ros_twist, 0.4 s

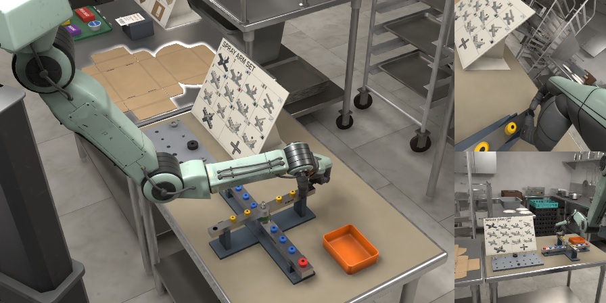R 579 -378 90, 7 0 -100, 100 0 7, 6, tips 24 38 128, 24 72 130, 8 54 75, -14 52 68. Base. Camera -636 -864 1265, 66 42 -62, 50 -86 -4

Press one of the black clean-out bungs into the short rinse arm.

twist: {linear: {x: -0.002, y: 0.022, z: 0.038}, angular: {x: 0.00, y: 0.00, z: 0.00}}
gripper: {position: 0.012}
thumb: {thumb_x: -0.001, thumb_y: -0.010, thumb_z: 0.001}
index: {index_x: -0.002, index_y: 0.010, index_z: 0.000}
middle: {middle_x: 0.000, middle_y: 0.000, middle_z: 0.000}
ring: {ring_x: 0.000, ring_y: 0.000, ring_z: 0.000}
cmd_vel: {linear: {x: 0.000, y: 0.000}, angular: {z: 0.000}}
